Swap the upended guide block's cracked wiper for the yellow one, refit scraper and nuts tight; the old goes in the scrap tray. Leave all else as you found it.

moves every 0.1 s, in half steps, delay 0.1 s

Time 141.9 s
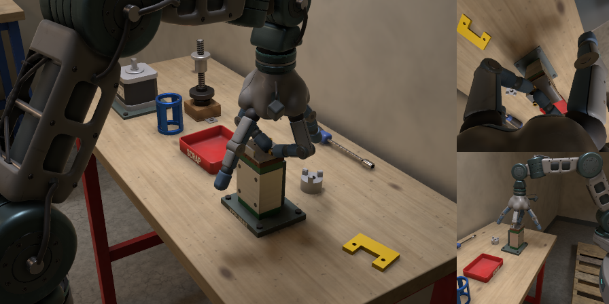C530 R518615445500600500442500581009t500486627i608500651m500514627r392500650e469538394

R500500500500618500500i512500491r491500494e500500500
R500502500500618500500i511500492r491500493
R500500500500616500500t500505500i509500493m500495500r490500492
R499500502500606500500i505500496
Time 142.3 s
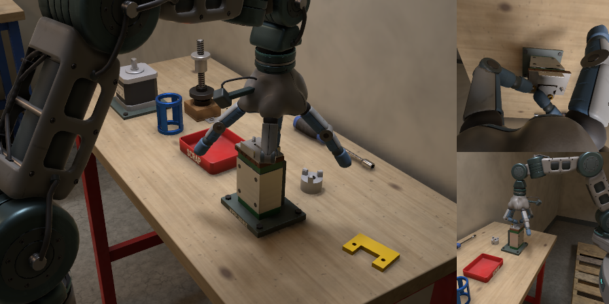C530 R518615445500600500527500596010t500486627i619500642m500515627r384500644e468537394

R500500500500588500500t500505500
R501500498500550500500t500499500
R500502500500506500500t500501499i499500501m500498498r500500501
R500502500500452500500t500501498i497500503m500497497r504500504
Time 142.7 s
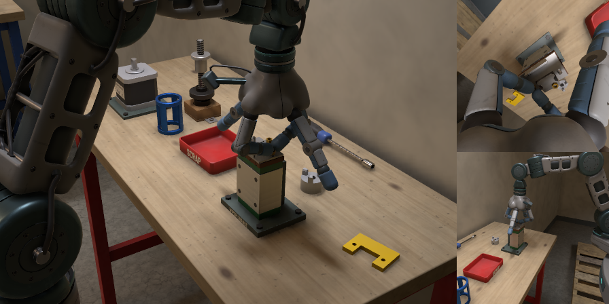C530 R518615445500600500578500562002t500489627i624500638m500511627r377500638e468536395

R500500500500410500500t500502499i496500504r506500505
R500500500500390500500i496500504r505500504
R500500500500384500500i496500503r504500503
R500500500500382500500t500503498i496500503m500496497r506500505e506510494
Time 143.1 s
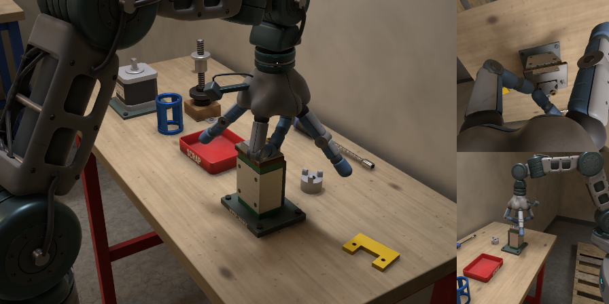C530 R518615445500600500523500597002t500489627i620500642m500511627r382500643e468536394

R500500500500382500500i496500503r507500505
R500500500500382500500t500503497i493500505m500495496r507500505
R500502500498382499500
R500502500500384500500t500504497i493500505m500494495r505500503
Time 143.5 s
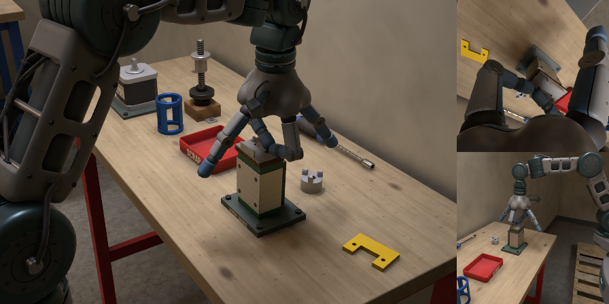C530 R518615445500600500448500585002t500490627i616500645m500511627r388500648e469538393

R500500500500394500500t500503497m500495496
Rt500501499i501500500m500498499r501500500
R500502500500502500500t500499500i504500497m500501500r497500498
R500502500500558500500t500497500m500504500
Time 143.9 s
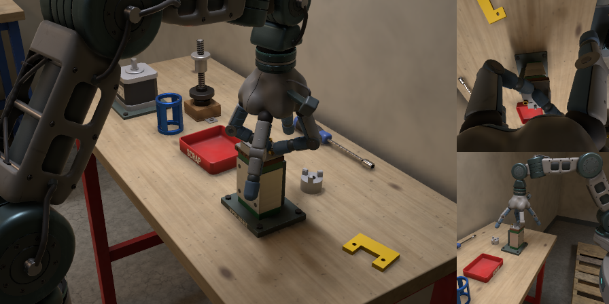C530 R518615445500600500405500532002t500490627i610500649m500511627r392500650e469538393

R500500500500598500500t500497500e500502500
R500500500500616500500t500497500
R500500500500618500500i504500497r494500496
R499500502500618500500i505500496r491500493
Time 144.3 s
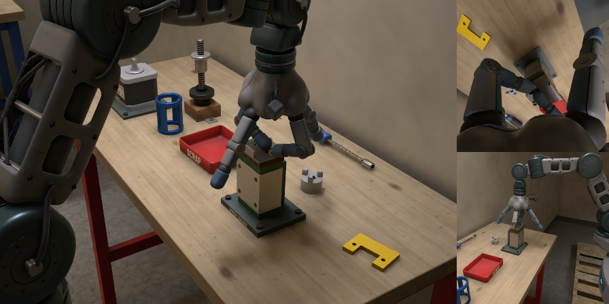C530 R518615445500600500442500581009t500487627i614500646m500514627r389500648e469538393

R500500500500618500500i505500496r490500492
R501498498500618500500i505500495r492500493
R500500500500616500500t500504501i506500495m500495501r494500495
R499500502500606500500
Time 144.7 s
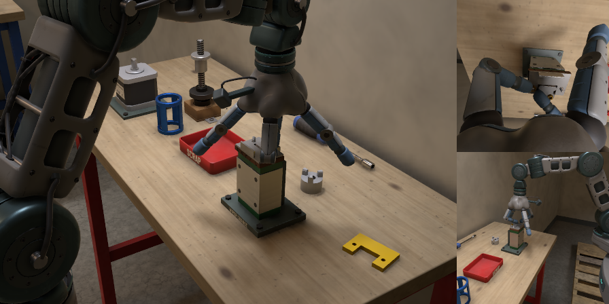C530 R518615445500600500527500596010t500486627i619500642m500514627r379500641e468537394

R500500500500590500500t500505500m500495500e503504499
R501500498500554500500t500500499m500499499
Rt500501498i499500501m500497497r502500501
Ri497500503r504500503
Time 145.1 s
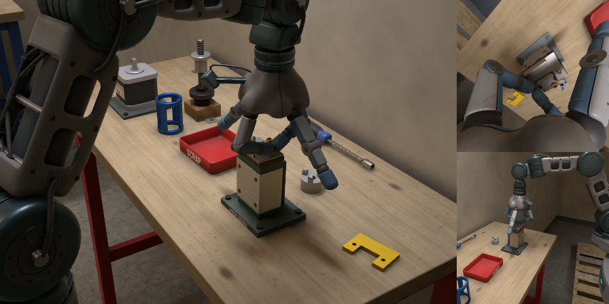C530 R518615445500600500579500562002t500490628i624500638m500511628r376500638e468537395

Rt500502499i496500504r505500505
R500500500500492500500i496500504r505500504
R500500500500452500500i496500503m500497498r505500504
R500500500500406500500t500503498i496500503m500496497r507500505
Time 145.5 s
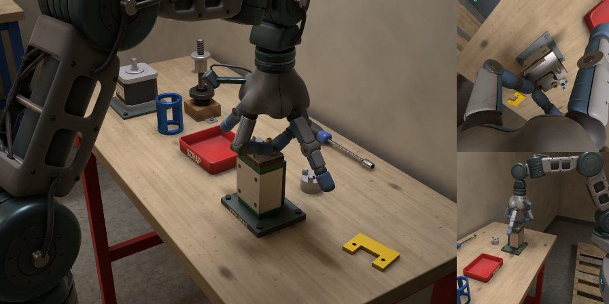C530 R518615445500600500578500563002t500489627i620500641m500510627r380500642e468537395

R500500500500386500500i495500504r507500505
R500500500500382500500i493500505m500495496r507500505
R500500500500382500500t500503497i493500505m500494495r507500505
R500500500500382500500i493500505r507500505
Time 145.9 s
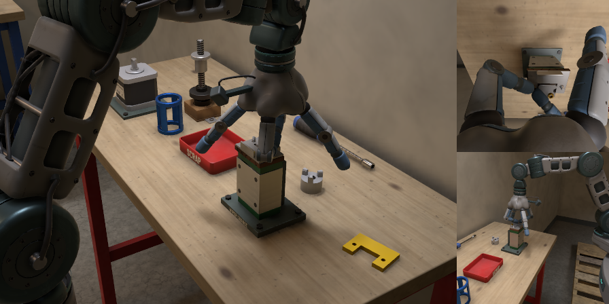C530 R518615445500600500512500599002t500490627i615500646m500511627r388500647e468537394

R500500500500384500500i493500505r507500504
R500500500500384500500i493500505r507500504
R500500500500384500500
R500500500500394500500t500503498i499500501m500496497r504500502e505510497
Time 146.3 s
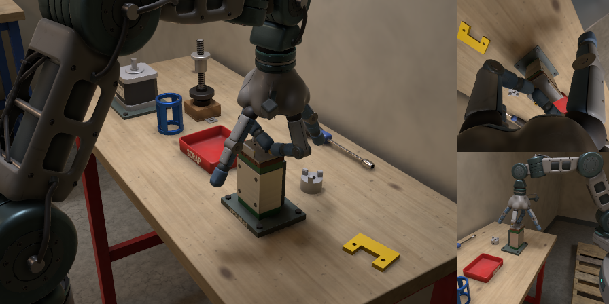C530 R518615445500600500423499564002t500489627i606500652m500510627r396500653e469538394

R500500500500442500500t500501499i502500499m500499499r499500500
R500500500500500500500t500499500i503500498m500501500r497500498
R500500500500554500500t500496500m500504500
R500500500501590498500
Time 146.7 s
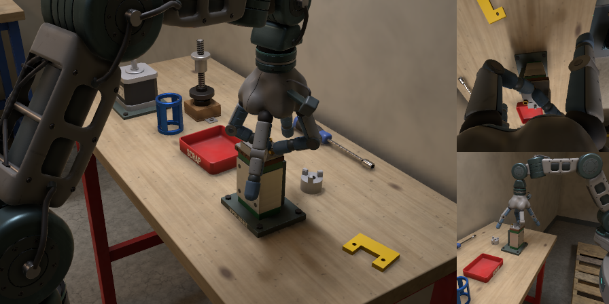C530 R518615445499600500407499536002t500489627i606500652m500511627r397500653e469539393

R500500500500604500500i505500496r493500496
R500500500500608500500r487500492
R500500500500608500500i512500491r485500490
R500498500500608500500r488500491
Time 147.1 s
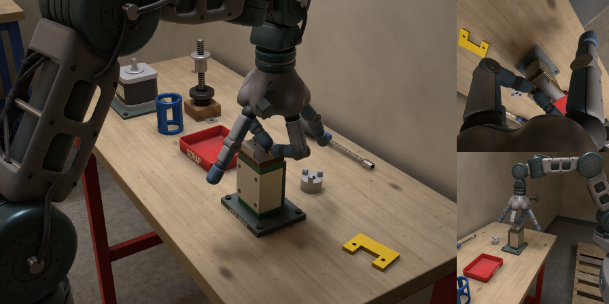C530 R518615445500600500455500589010t500486627i610500649m500514627r390500649e468537394

R500500500500606500500i507500495r492500493e501502503
R502500501500606500500i505500495
R500500500500606500500i505500495r497500497
R500500500500608500500
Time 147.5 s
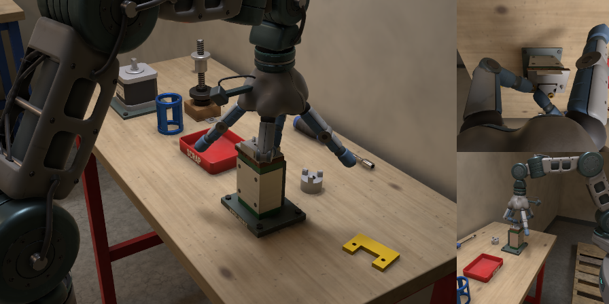C530 R518615445500600500542500591010t500486627i620500642m500514627r377500640e468537395

R500500500502608501500i503500497
R500500500502606501500r499500499
R500500500500606500500
R500500500500606500500t500505500m500495500
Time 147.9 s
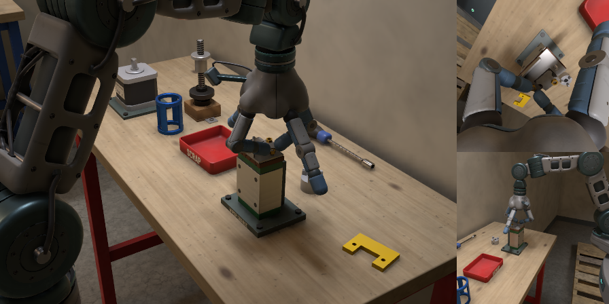C530 R518615445500600500591500541010t500486627i623500639m500514627r376500638e468536395

R500500500500600500500
R500500500500586500500t500505500m500495500e500500500
R500500500500550500500t500499500m500495500
R501500498500506500500t500501499m500499498
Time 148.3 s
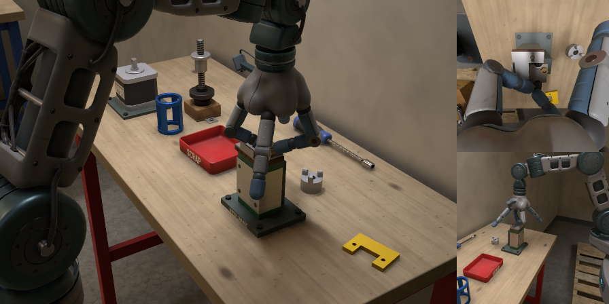C530 R518615445500600500594499465002t500490628i624500639m500511628r376500638e467535396

R500502500500452500500t500502498i498500502m500497497r504500504
R498500499500410500500t500503498i496500504r506500506
R500500500500390500500t500503498i494500505m500496497r507500506
R500500500500384500500i494500505m500496496r506500505
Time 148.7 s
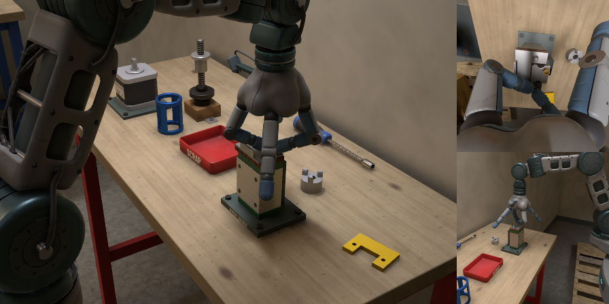C530 R518615445500600500600500507002t500489627i621500641m500510628r380500642e467535396

R500500500500382500500i494500505m500495496r505500504
R500500500500382500500t500504497i493500505m500495495r507500505
R500500500500382500500i493500505m500494495r507500505e506510494
R500500500498382499500i494500504r507500505
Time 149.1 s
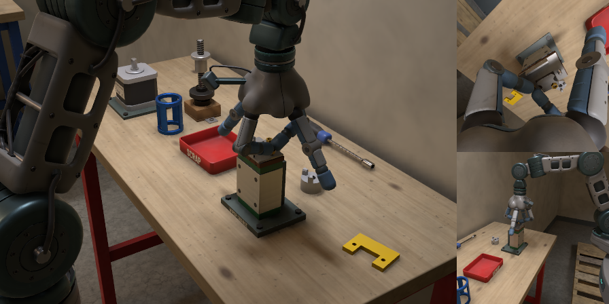C530 R518615445500600500566499575002t500489627i615500646m500510628r385500646e468536395

R500500500498382499500i493500505r507500504
R500500500500384500500i493500505r505500503
R500500500500384500500
R500498500500382500500i500500499r505500503
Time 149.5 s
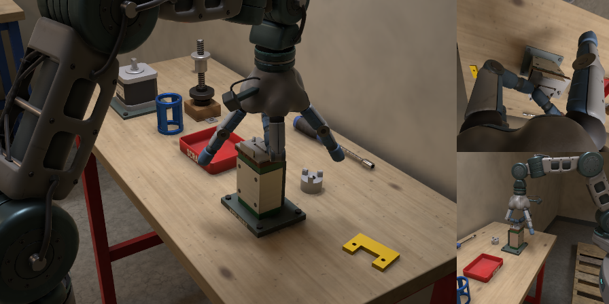C530 R518614445500600500484500599002t500490628i607500651m500510628r394500652e468537394

R500498500500382500500i504500497
R500498500500382500500i503500498r504500502
R500500500498384499500i496500502e503510499
R500500500498392499500
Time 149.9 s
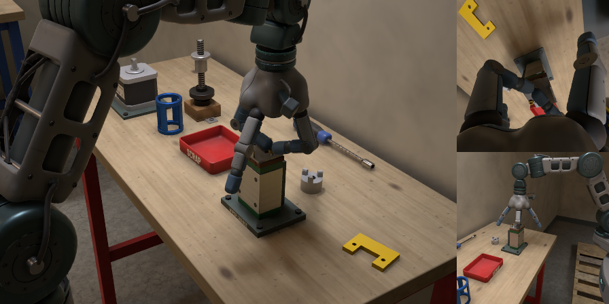C530 R518614445500600501413499550002t500490628i608500651m500510628r398500654e469538393

R500500500500432500500i496500502r502500501
Ri496500502r503500501
Ri496500502
hold
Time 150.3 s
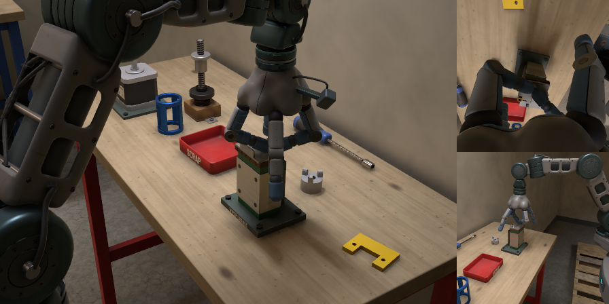C530 R518614445500600500400500500002t500490628i603500653m500510628r400500655e469539393

hold
R500494500500500500500i497500501m500495495r501500500
R499490502500502500500t500503497
R495490517500520500500
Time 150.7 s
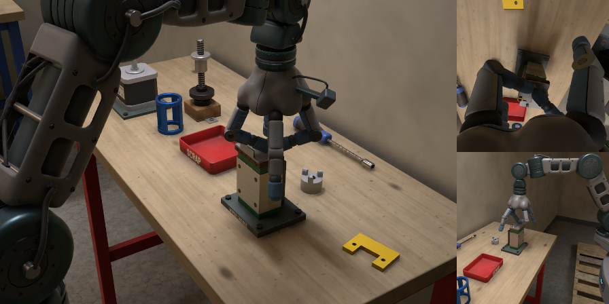C530 R518613445500600500400500501002t500490628i599500655m500510628r403500656e469539393

R490494531500538500500m500495496
R491506529500532500500
R493516515500518500500t500503498
R498514506
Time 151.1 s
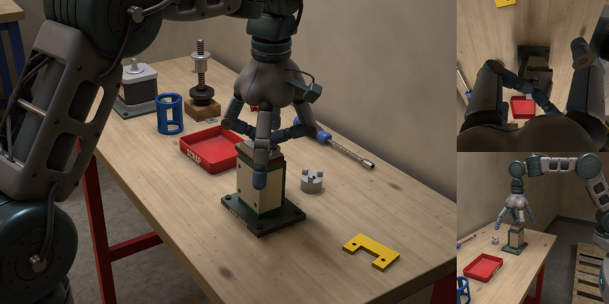C530 R517613450500600500402500520002t500490627i597500656m500510628r403500656e469539396

hold
Rm500496496
hold
Rt500502498m500497497
Rt500501499m500499499
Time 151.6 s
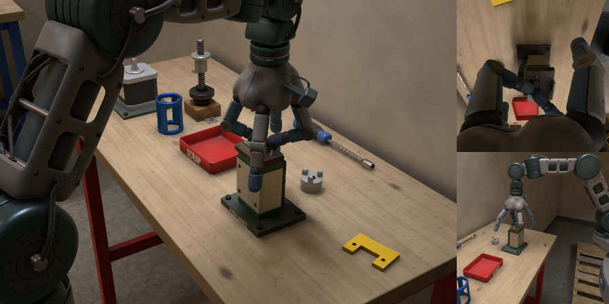C530 R516615451500600500403500523003t500489627i597500656m500511628r403500656e469539397

Rt500499500m500501500
Rt500496500m500503500
Rt500495500m500505500
Ri505500498r495500498
Ri514500492r484500491
Ri515500491r484500491
Ri517500489r485500491
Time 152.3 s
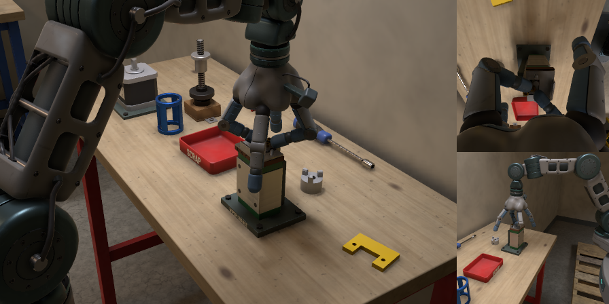C530 R516615451500600500403500523012t500485628i602500654m500515628r398500654e469540397

Ri513500491r489500492
R500496500i510500493r490500492
R500488500i507500494r492500493
R498480499i505500496r494500495
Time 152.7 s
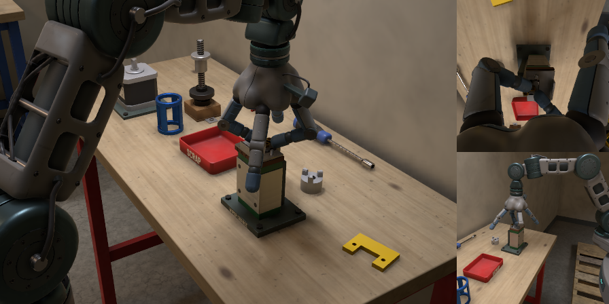C530 R516615451500600500403500523012t500485628i619500643m500516628r382500643e469539397

R493466496
R485454493
R482448490i501500499
R482452490
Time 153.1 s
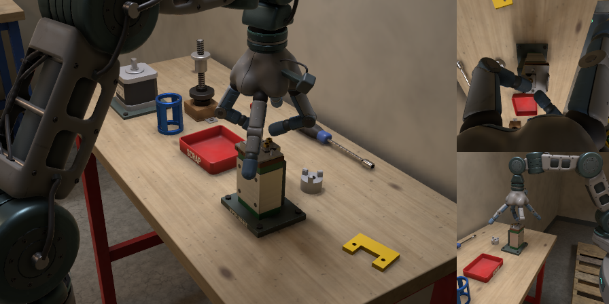C530 R515608450500600500403500523012t500485628i623500639m500516628r376500638e467537396

R489470494
hold
hold
hold
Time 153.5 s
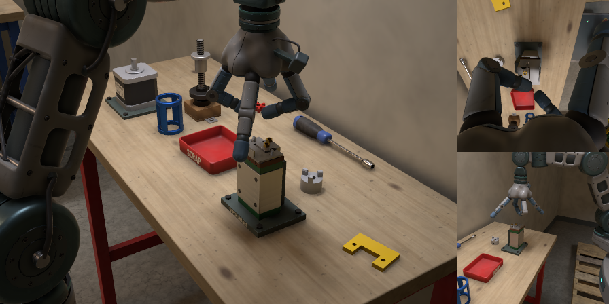C530 R512601449500600500403500523012t500485628i624500638m500516628r376500638e465536394

hold
Rt500492511i496500503m500507511r504500504
Rt500471527i487500510m500531528r514500511
Rt500444531i477500516m500560531r524500516
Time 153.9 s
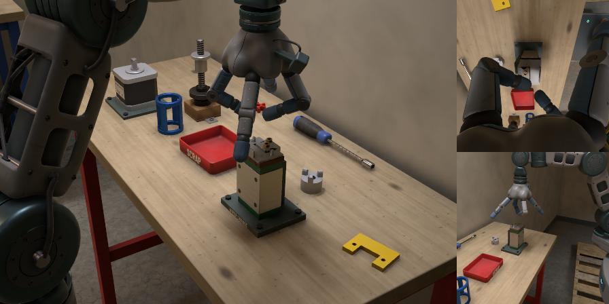C530 R512601449500600500403500523027t500476640i620500642m500522638r380500641e465536394

Rt500434519i474500516m500565521r526500516
Ri480500511m500554505r520500511
Rr511500505
Rt500490497
